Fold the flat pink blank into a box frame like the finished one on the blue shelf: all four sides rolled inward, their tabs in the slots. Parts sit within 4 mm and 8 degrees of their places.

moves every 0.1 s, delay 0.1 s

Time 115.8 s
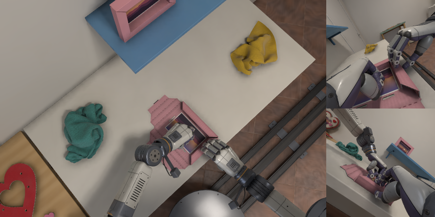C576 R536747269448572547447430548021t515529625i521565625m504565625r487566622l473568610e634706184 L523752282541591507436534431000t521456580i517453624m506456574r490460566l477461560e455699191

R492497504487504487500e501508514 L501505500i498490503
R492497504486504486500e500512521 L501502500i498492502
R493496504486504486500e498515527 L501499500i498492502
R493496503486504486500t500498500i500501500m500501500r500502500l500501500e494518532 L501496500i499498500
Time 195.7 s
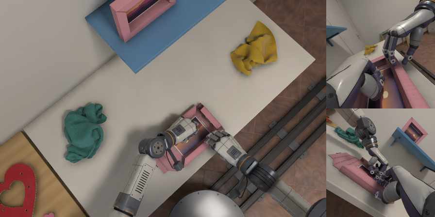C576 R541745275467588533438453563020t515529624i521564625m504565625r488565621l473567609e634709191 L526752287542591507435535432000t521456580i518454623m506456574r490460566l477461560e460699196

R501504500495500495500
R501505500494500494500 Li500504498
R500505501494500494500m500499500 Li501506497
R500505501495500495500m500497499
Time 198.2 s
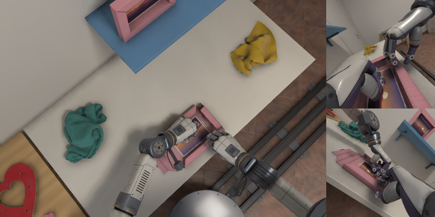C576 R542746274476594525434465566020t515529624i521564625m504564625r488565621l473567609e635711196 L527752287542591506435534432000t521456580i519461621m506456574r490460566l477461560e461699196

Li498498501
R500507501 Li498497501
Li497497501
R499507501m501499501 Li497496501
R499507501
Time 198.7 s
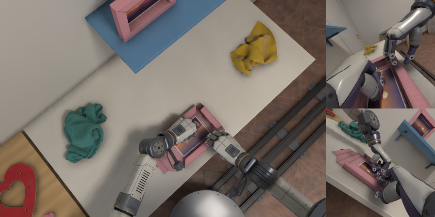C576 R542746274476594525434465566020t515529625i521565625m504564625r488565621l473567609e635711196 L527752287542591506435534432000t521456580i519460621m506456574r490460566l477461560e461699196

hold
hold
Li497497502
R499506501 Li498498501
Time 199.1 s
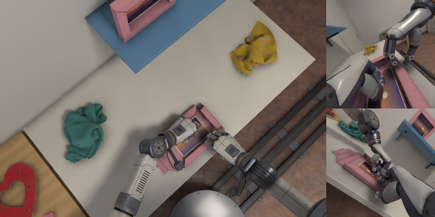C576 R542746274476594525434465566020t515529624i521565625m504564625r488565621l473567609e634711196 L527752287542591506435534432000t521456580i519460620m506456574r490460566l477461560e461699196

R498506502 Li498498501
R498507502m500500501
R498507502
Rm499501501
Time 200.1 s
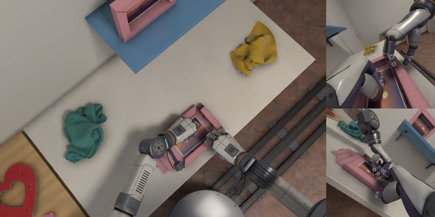C576 R541747274476594525434465566020t515529625i521565625m504563624r488565621l473567609e634712196 L527752287542591506435534432000t521456580i519461621m506456574r490460566l477461560e461699196

Rm500504503
R498506504 Li498497501
Rm500506503 Li497496501
R498507503 Li497495502
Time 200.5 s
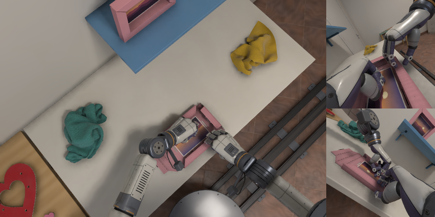C576 R541746275476594524434466566018t515529625i521564625m504561624r488565621l473567609e634712197 L527752287542591506435534432000t521456580i519461621m506456574r490460566l477461560e461699196

Rm500508504
hold
Ri501501500m500509504
R498507503499500500500m500510504
R498507503500500501500
R498506503501500502500i500501500m499511505
R498506504502500503500m499511505
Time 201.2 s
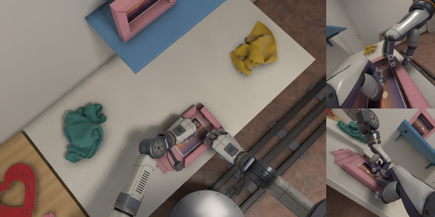C576 R541747275475593525434464566019t515529625i522564625m504562624r488565621l473567609e634712197 L527752287542591506435534432000t521456580i519460621m506456574r490460566l477461560e460699196

R497506504502500503500i499500500
R497504504503500504500m500499499
R498504503503500503500m500493497
R499504503502500502500
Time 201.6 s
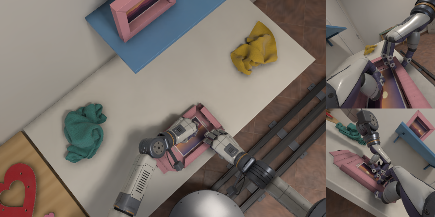C576 R540747276471591529436459565023t515529625i521562625m504572628r488565621l473567609e634711195 L527752287542591506435534432000t521456580i519460621m506456574r490460566l477461560e460699196

Ri500503501m500496498
hold
R499503503
Rt500502499i500503501
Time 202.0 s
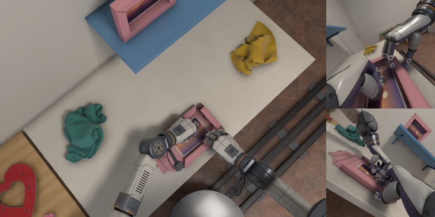C576 R540747276469590531437456564021t515528625i521563625m504565625r488565621l473567609e634711194 L527752287542591506435534432000t521456580i519460621m506456574r490460566l477461560e460699196

R499503503500500500500i500502501
R498502503501500501500m501500500
R498502504t500503499
R498502504501500502500t500503500i500499500 L497513500499500501500
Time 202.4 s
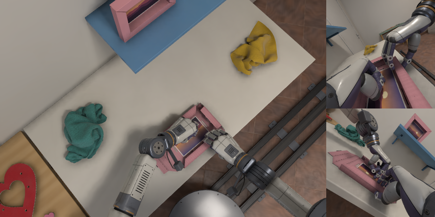C576 R540748276468590531437455564023t515527624i521566626m504565625r488565621l473567609e634711194 L527752287542591506435534432000t521456580i519460621m506456574r490460566l477461560e460699196

R498502504t500504500i500498499
R498502504501500501500t500505499i500495499m500499500r500494500l499494500
Rt500504499i500499499m499500500r500499500l499500500
Rt500504500r500501500l500501500 Li497495502
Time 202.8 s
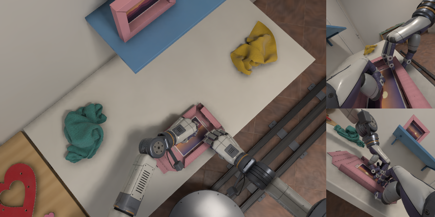C576 R540748276467589532438454563023t515526625i521564626m504564625r488562622l472564609e634711194 L527752287541591506435534432000t521456580i519460621m506456574r490460566l477461560e460699196

Rt499505500
R498502503499501499500t499498500i500507500m500507500r500509500l500508500 L498512500
R496503500496505496500t499497499i500508500m500508500l500508500e489506496 L498505500
R493504498492508493500t499496499e480511495 L496497499
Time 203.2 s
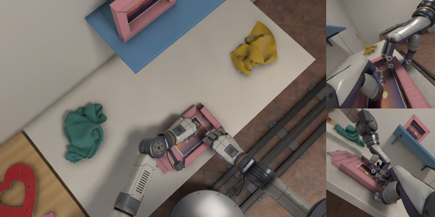C576 R540748276469589532438455564029t515525625i521568625m504568625r488569622l472571610e633711193 L527752287541591506435534432000t521456580i519460621m506456574r490460566l477461560e460699196

R494503499489507491500t500497499i500502500e485513509 L491494495500501500500
R497502500489503490500t500498500r500501500e494512526 L487495490500502500500i498498501
R499501501490500490500 L487503489i499498501
R499502501490500491500 L491511493
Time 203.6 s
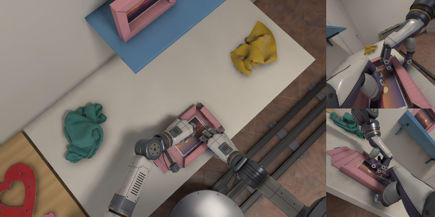C576 R538750276482596521438472574036t514521624i521572625m504573625r487573622l473574609e628716197 L523750284541591505434533433000t521456580i517454624m506456574r490460566l477461560e457698194

R499502502491500493500 L495515497i500499500e503504497
R499502501493500495500 L498515499e505504500
R500502501496500497500 L498516499e505504500
Li499498501e504505499
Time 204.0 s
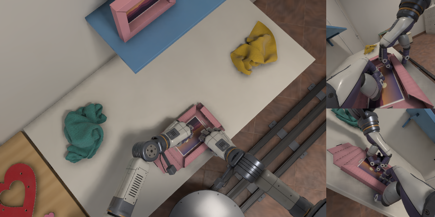C576 R538750275490599511437486576036t514521624i521572625m504573625r487573622l473574609e626719205 L521752283542591506434535434000t521456580i518453624m506456574r490460566l477461560e456699193

Li500499501
Rt501505500i500496500m500495500r500495500l500496500 Li499498501
Li500499500
Rt500505500i500496500m500495500r500495500l500495500
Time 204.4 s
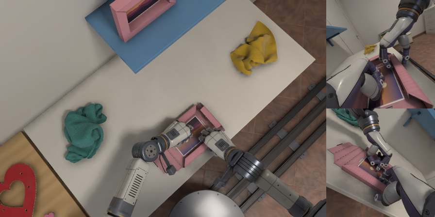C576 R538750275491599510437486576032t515524624i521570625m504570625r487570622l473572609e625720206 L521752283542591506434535434000t521456580i517453624m506456574r490460566l477461560e456699193

Rt500504500i500501500m500501500r500501500l500495500 Li499498501
Rt500504500r500501500 Li499499500
Rt500502500i500498500m500498500r500499500l500497500
Rt501512496i500491498m501494498r500498499
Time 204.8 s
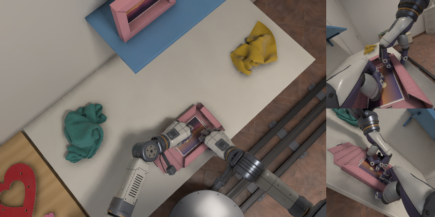C576 R538750275491599510436486576027t515529624i521571625m504571626r487570622l473567609e625720206 L521752283542591506434535434000t521456580i517453624m506456574r490460566l477461560e457699193

Rt502524491i500484496m501490497r500496499
Rt504532485i499480494m501488496r500494499
Rm500489496l500499500
Rt504531486i499480494m500488496l500497499
R500500501501500501500r501494498
R500499501503500503500 Li499498501
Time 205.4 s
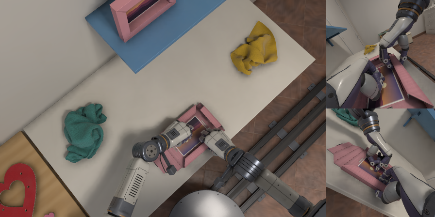C576 R538750275491599510436486576020t515532623i521568625m504568625r487568622l473565609e625720206 L521752283542591506434535434000t521456580i518454624m506456574r490460566l477461560e457699193

R501498501504501504500t503529487i499482494
R501498500505501504500t503526489i499483495m500490497r500495499
R501497500505501504500t503524490i500484495r500496499l500501501 L498516499i499496501
R501496501505500504500t502523491i500485495l500500501 Li499496501
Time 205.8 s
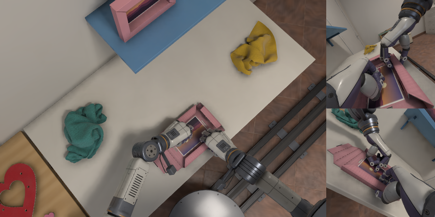C576 R539750275487598515437480575020t515532623i520568625m504568626r488568622l473563608e627718203 L521752283542591506434535434000t521456580i517453624m506456574r490460566l477461560e457699193

Rt502521492i500486496m501491497 Li499495501
R499497502502500502500t502519493i499492498m501497499l500498500 Li499497501
Rt501517494i500495499m500499499 Li499496501
Rt501515495i500497499r500499500l499500500
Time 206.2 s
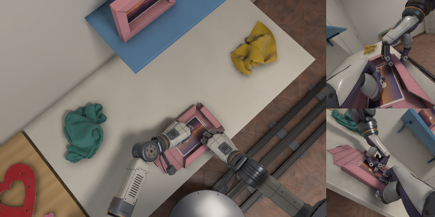C576 R539749275484597520438474574017t516531624i521563624m504564625r487566621l473563609e628716199 L521752283542591506434535434000t521456580i517453624m506456574r490460566l477461560e457699193

Rt501514496m500499500
Rt501513496i500497499m500499500
Rt501516495i500494499m500497500l500499500
hold
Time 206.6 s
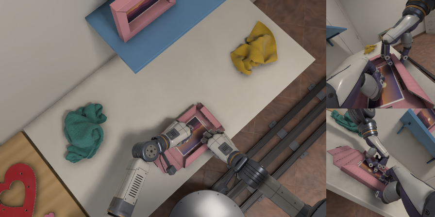C576 R539749275483596521438473574019t515531624i521564625m504565625r487566621l473563609e628716199 L521752283542591506434535434000t521456580i517453624m506456574r490460566l477461560e457699193

Rt501515496i499495499
Rt500507498i500498499m500499499r500499500 L498514499i499495501
Rt500499500i500501500m500501500r500501500l500501500 L498512500
R501498504500497501500t500498500i500503500m500503500r500503500l500503500 Li499495501
R504493505502492503500t500496500i500505500m500505500r500505500l500504500 Li499495501
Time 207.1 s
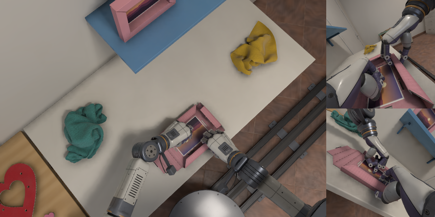C576 R539749275483596521438473574021t515529624i521565625m504565625r487566622l473562609e628716199 L521752283542591505434535434000t521456580i517453624m506456574r490460566l477461560e456699192

R507489503506492507500t500490499i500512500m500510500r500510500l500516500
R508489498510495511500t499498499i500504500m500502500r500501500l500505500 L499511500i499495501
R510494491513499513500t500504500i500495500m500496500r500494500l500499500
R512500486514500514500t500507500r500493500l500495500 Li498494501
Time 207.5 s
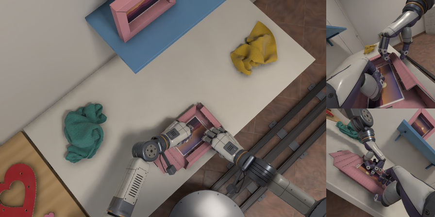C576 R541744276473593526435462566038t515521624i521574625m504573625r487574622l473574609e637711201 L521752283542591505434534434000t521456580i517453624m506456574r490460566l477461560e456699192

R513504485514501515500 Li498493501
R513506485514500515500 Li498493501
R513507486515500515500 Li498492502
R512508487515500514500 Li498491502
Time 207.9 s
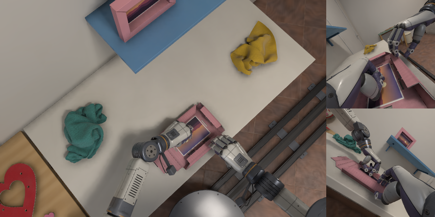C576 R545744270456579543445439556024t515527624i521566625m504567625r487567622l473569609e638701183 L521752283542591505434534434000t521456580i517452624m506456574r490460566l477461560e456699192

R509508490512500513500
R506509493510500511500 Li498491502
R504507497507500508500 Li498491502
Li498490502
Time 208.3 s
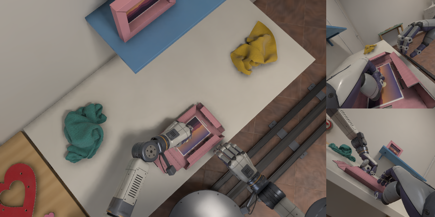C576 R548746266444561556457421543024t515527624i521566625m504567625r487567622l473569609e634699175 L521752283542591505434534434000t521456580i517451625m506456574r490460566l477461560e456699192

R500501501 Li498490502
hold
Li498489502
R498500504499500499500
R493499510496500496500
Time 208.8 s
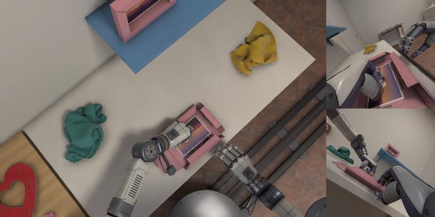C576 R549747265442558558460418541024t515527624i521566625m504567625r487567622l473569609e633700175 L521752283542591505434534434000t521456580i517451625m506456574r490460566l477461560e456699192

R489498515493500493500 Li498488502
R487498517490500490500
R488498515487500487500
R491499512486500486500
